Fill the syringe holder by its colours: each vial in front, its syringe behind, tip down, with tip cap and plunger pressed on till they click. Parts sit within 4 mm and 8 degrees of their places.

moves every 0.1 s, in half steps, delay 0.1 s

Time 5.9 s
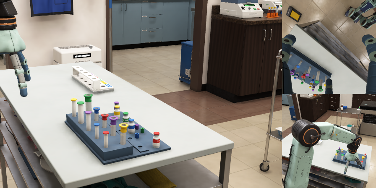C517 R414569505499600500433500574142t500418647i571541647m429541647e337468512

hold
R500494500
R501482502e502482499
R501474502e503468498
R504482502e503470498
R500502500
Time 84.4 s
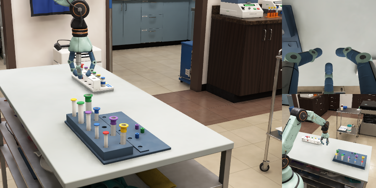C517 R444593622500600500503500600034t500475647i522512646m478512647e372483608

R516500404
R513500423497498500500
R508500450
R504500475
hold
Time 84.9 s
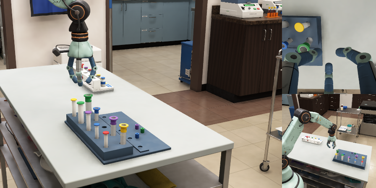C517 R447593600500600500500500600034t500475647i522512646m478512647e374483598

hold
R501500502500498500500
R500498500
hold
hold
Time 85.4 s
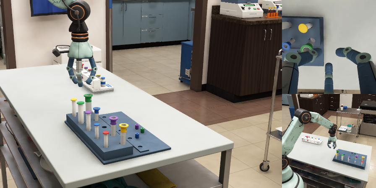C517 R447592598500600500499500600034t500475647i522512646m478512647e374483598

hold
B500499500
B500494500
B501487500
B501480500
B501474500
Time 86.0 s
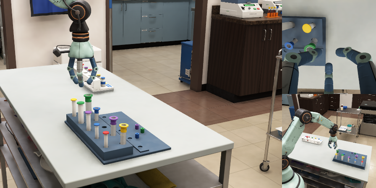C517 R449592596500600500499500600034t500475647i522512646m478512647e376483595

B501470500
B501468500
B501466500
B501468500
B501470500
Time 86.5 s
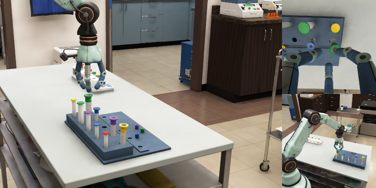C517 R458592580500600500499500600034t500475647i522512646m478512647e384483581

B500473500
B500478500
B500485500
R498500504 B501491500
hold
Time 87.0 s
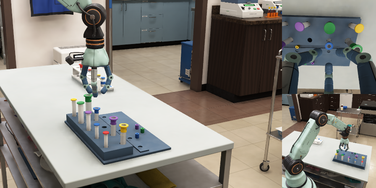C517 R464592570500600500499500600034t500475647i522512646m478512647e391483570

hold
hold
hold
hold
hold
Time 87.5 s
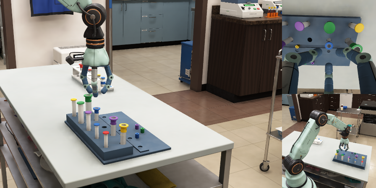C517 R464592570500600500499500600034t500475647i522512646m478512647e391483569

hold
R500518500
R500538500
R500542500
R500534500
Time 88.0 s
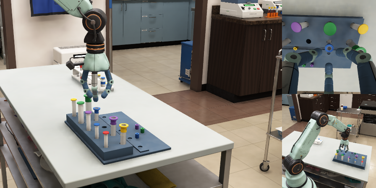C517 R464598570500600500499500600034t500475647i522512646m478512647e393485569

R499520498
hold
R500500500
hold
R500502500
R498518501498500501500
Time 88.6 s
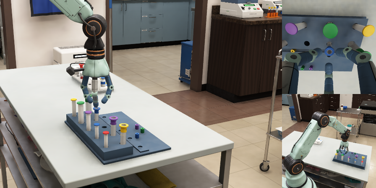C517 R464601570500600500499500600034t500475647i522512646m478512647e395486569

R498536501
R500540500498500504500
R500536500496500505500t500506500i495497500m506497500
R500524500t500512500i490494500m511494500
R500510500t500509500i492496500m508496499
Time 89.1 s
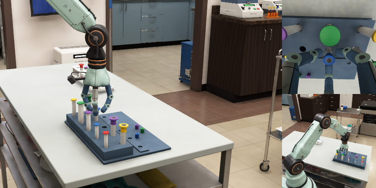C517 R464610570497600498499502600028t500478647i519511647m481511647e399491570

Rt500505498i494497498m507496497
Rt500503500i497498500m503498500
Rt500505498i494496497m506496497
Rt500510495i488493493m513493493
Rt500514492i482490488m519490488
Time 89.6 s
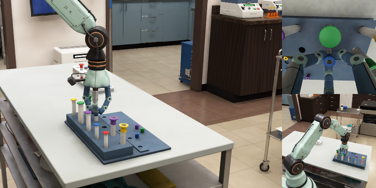C517 R464611570497600498499502600011t500487646i512507646m488506646e400492570

Ri483490489
Ri484490490
Rt500512494
hold
hold
R500474500
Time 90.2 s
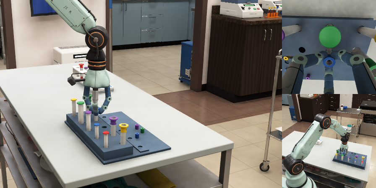C517 R464610570497600498499502600009t500488645i511507645m489506646e400492570

R504446499
R517426490
R536422478501502502500
R563444464502506499500
R584474453500508497500
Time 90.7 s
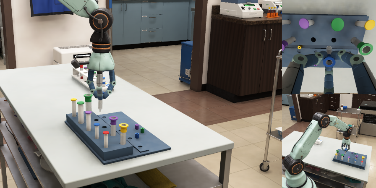C517 R470594567497600498501502600009t500488645i511507645m489506646e396488568

R594490446502510499500
R596498445503508498500
R588514448502508496500
R577530453499508496500
R550542473
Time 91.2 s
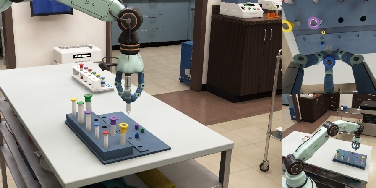C517 R494594552499600500509500600009t500488645i511507645m489506646e410507560

R522544489
R508526497
hold
hold
hold
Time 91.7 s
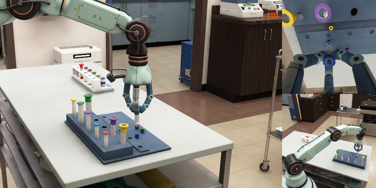C517 R499601549500600500510501600009t500488645i511507645m489506646e415520558

R500520500502500496500
R502538499501500494500
R502536499
R501524502502500499500
hold
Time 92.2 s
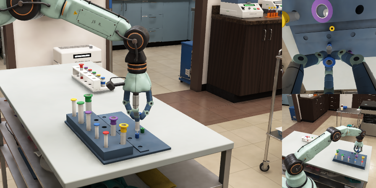C517 R500607549502600500510500600009t500488645i511507645m489506646e415520558

hold
R500500500
hold
R500502500t500516492i481488488m522489485
R500512500t500524484i471483476m531484473
R500522500t500526482i469482473m533483470
R500528500t500524484i470482475m532483473
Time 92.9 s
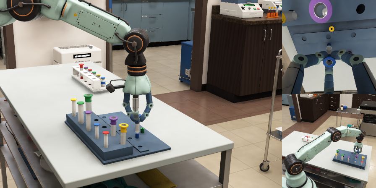C517 R500609550502600501510499600008t500488645i511507645m490506645e416521557

R500534500t500525482i468481472m533481470
R500534500t500526481i467480470m533480470
hold
hold
Rt500527482
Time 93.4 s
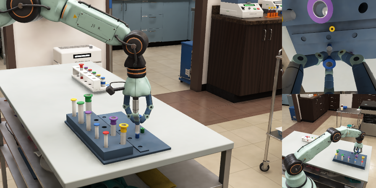C517 R500610549503600501510499600007t500489644i510506644m490506644e416522557

R497526500t500525484i470482475m531482473
R497504500t500521488i474484480m528484479
R500478500t500519489i477486483m525486482
R501456502t500517490i479487485m523488484
R500446500t500516491i480488487m521489486
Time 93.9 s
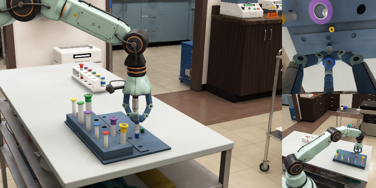C517 R500608549502600501510499600008t500488645i510506644m489505645e415521557

R497466500t500515492i481489488m520490487
R500488500i482489488m519490487
Ri482489488m518490488
Rt500514493i483490489m518491489
Rm517491489
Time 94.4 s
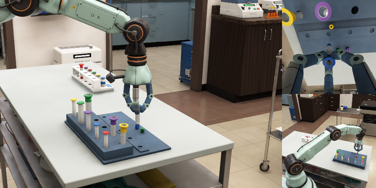C517 R500601549502600501510499600009t500488645i511506645m489505645e414517557

R498500504
R493494520i484490490
R484486542m517491490
R472482570
R465484590
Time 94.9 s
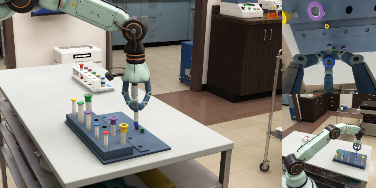C517 R498599554502600501510499600009t500488645i511506645m489505645e413514560

R462488597
R462492600
R462494600500498500500
R459494600
R461494598501498502500
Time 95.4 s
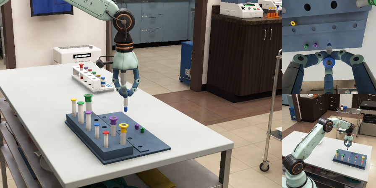C517 R488596581503600500509499600009t500488645i511507645m489505646e406501573

R462494597
R462494600500498500500
R460496601
R461496598
R462496597501498502500
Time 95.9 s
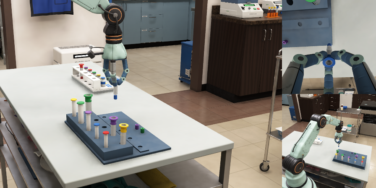C517 R477595608503600500508500600009t500488645i511507645m489505646e399496586

R462496597
R461496598
R460496601
R461498598501498502500
R462498600
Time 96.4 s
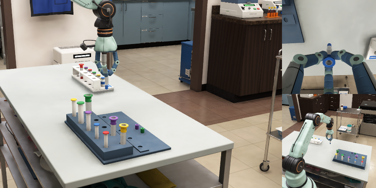C517 R466593636503600500507500600009t500488645i511507645m489505646e394496599

R462496597500498500500
R462496597
R461496598
R462496597
R463498592501498502500
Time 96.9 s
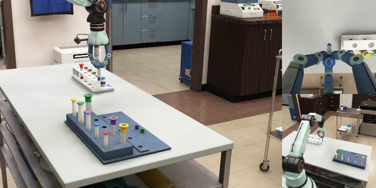C517 R456592663502600499506500600009t500488645i511507645m489505646e390502612

R472498573
R481498549
R491498524
hold
hold
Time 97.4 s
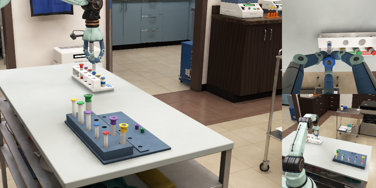C517 R449592680502600500505500600009t500488645i511507645m489505646e388509621

hold
hold
R500522500500500497500
R499544498499500496500
R499550498
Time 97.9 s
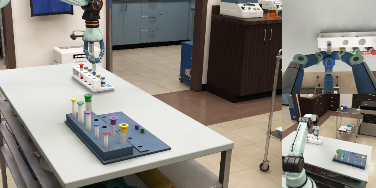C517 R449594680503600500505500600009t500488645i511507645m489505646e388509621

R500542500
R500526500
hold
Rm517492490
hold
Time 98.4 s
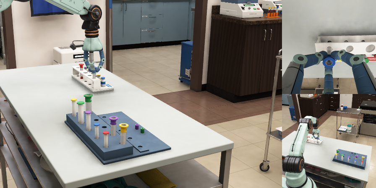C517 R449603680504600500505500600009t500488645i511507645m489505646e389512622

hold
R500514500
R500526500
R500526500
R500520500
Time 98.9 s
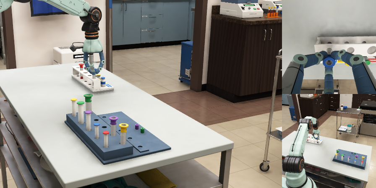C517 R449605680504600500505500600009t500488645i511507645m489506646e389513623

R500512500
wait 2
Rt500510495i488492493m513493493
Rt500503499i496497498m504498498
Rt500499500i501500500m499501500
Rt500497500i503502500m498502500
Rt500495500i504502500m496502500
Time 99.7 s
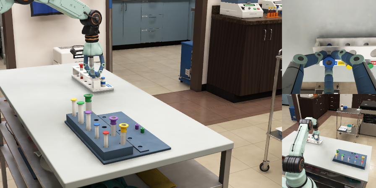C517 R449608680504600500505500600011t500487646i512507646m488506646e389514623

Rt500490500i509505500m491505500
Ri507504501
Rm495503501
Rt500498501
hold
